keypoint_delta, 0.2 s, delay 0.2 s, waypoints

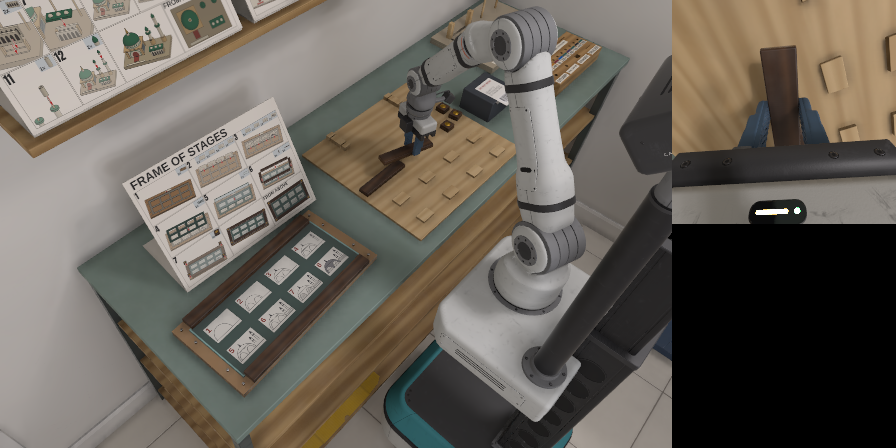R 232 1050 1116, 0 100 1, 48 1 -88, 31. Base. Camera 1129, 2 78 62, 100 -2 0

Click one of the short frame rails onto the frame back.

R460495444515500491485499506 B500500500
